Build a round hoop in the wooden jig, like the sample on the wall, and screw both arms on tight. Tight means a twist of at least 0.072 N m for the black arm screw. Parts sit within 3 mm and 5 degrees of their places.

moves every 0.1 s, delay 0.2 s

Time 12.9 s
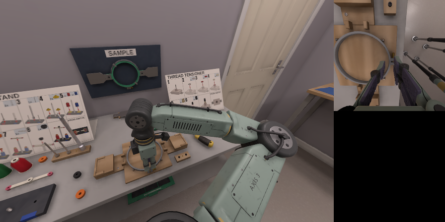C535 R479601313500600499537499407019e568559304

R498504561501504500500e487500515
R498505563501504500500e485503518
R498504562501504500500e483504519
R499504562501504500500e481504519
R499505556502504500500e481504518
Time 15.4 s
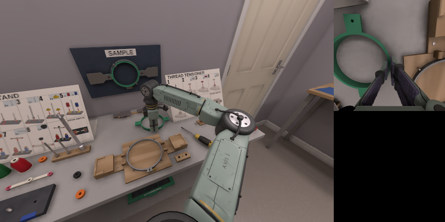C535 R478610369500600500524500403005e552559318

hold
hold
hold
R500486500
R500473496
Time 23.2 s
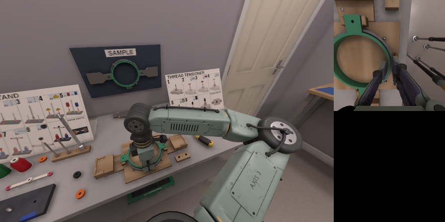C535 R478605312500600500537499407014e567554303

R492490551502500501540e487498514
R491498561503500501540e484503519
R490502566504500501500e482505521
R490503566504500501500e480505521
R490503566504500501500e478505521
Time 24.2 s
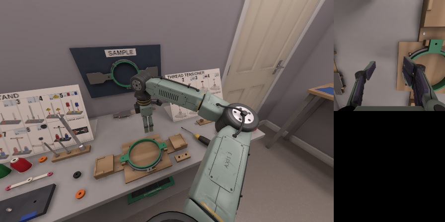C535 R470598366497600507537508407069e549554319

R490504565504500501500e463505519
R489505562505500501500e460507519
R488508555e460507516
R487511546e460508513
R488512535e464507510
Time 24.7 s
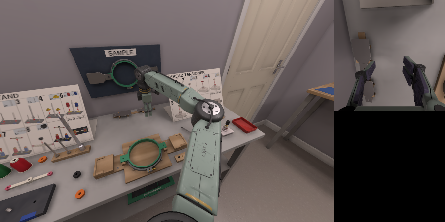C535 R464599400494599512537513408069e530556329

R491510525e473507506
R494506515e485504502
R498503505
hold
R500500500
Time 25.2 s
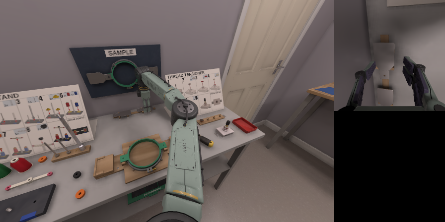C535 R459604416494599514537515408069e512560334

R500501501
R499504505
R498508510
R497510510499500499500
R498510507498500499500
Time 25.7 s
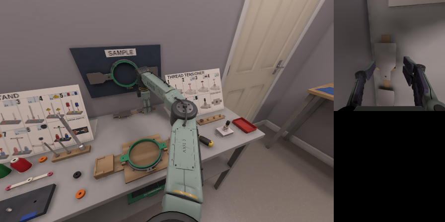C535 R459605418494599514537516408069e512560335

R498509504497500499500
R499508502497500499500
hold
R500501500
hold
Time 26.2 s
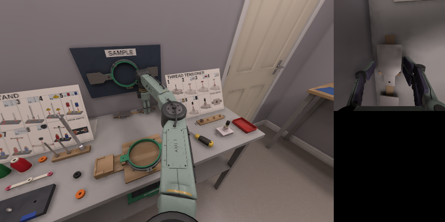C535 R458610421496599510537511408069e503563336

R500500500500500500480
R500500500
hold
hold
hold
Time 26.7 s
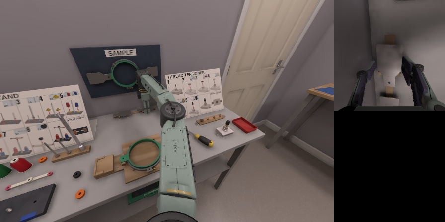C535 R458610421496599510537511408062e502563336

hold
hold
hold
hold
hold
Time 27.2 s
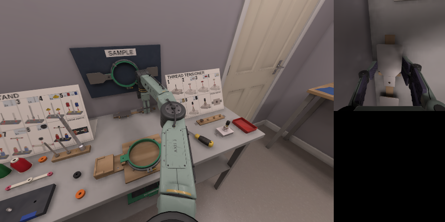C535 R458610421496599510537511408059e502563336

R504492491
R508484482
R511476473e539486493
R513475468e540483490
R518480463
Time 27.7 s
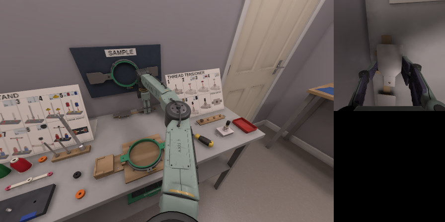C535 R459607417496599511537511408059e509561335

R524488458498500500500
R530494451497500499500
R534498447496500499500e553498476
R534499446496500499500e550497473
R534499447496500499500e546498471
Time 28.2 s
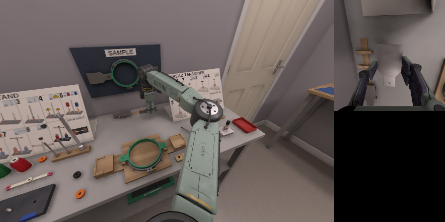C535 R470599397497599510537511408059e534556328

R534499446496500499500e543500469
R535499446496500499500e541500466
R535499446496500499500e538500464
R535499446496500499500e537502461
R532500450e532494458
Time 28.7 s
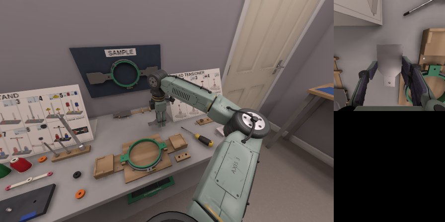C535 R488599370498600506537506407059e559556312

R529502455497500499500e527487457
R521507466e519492467
R513512479e512503481
R506510490e505504492
R502503497499500500500
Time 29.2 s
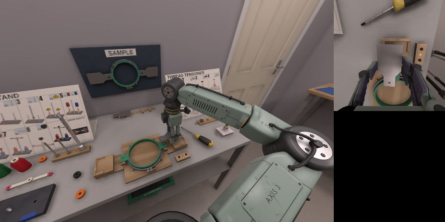C535 R504600346500600502537502407059e575553291

hold
hold
R500503501
R500507501
R500508500
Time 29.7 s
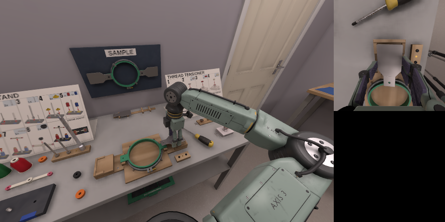C535 R505602343500600501537501407059e577554289

R500507500500500500510
R500504500500500500508
hold
hold
hold
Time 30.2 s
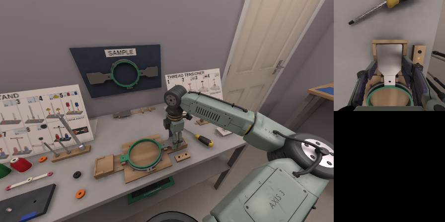C535 R505606343500600501537500407067e577556289

hold
R499487501
R495477503500500500503
R479479512501500501500e485486518
R463490522502499501500e475487532
R451498530502499501500e467491542
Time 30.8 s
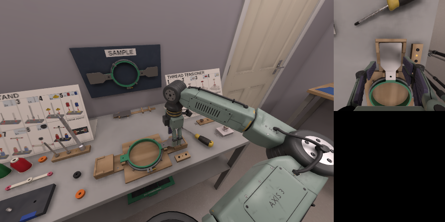C535 R504600345500600501537501407069e576554290

R447500532503500501500e462494544
R447501532503500501500e460495540
R445501533504500501500e457496538
R446501532504500502500e456498534
R445501533504500502500e454500532
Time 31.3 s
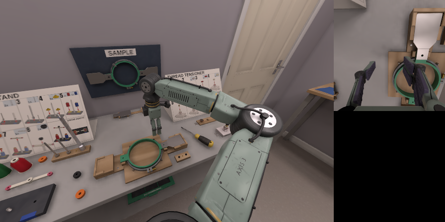C535 R478598360498600504538505408070e558549310

R446501532504500502500e452501529
R445501533504500502500e449502526
R447502532504500501500e448503522
R447502533504500501500e446504519
R449502533504500502500e447504515
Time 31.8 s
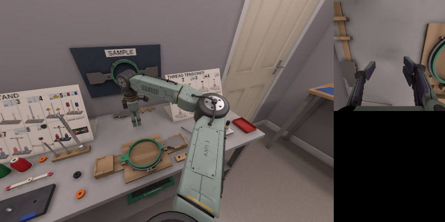C535 R449599377496599510538511408070e533549326

R453504533
R464507534503500501500
R475511534
R484512530
R491511523
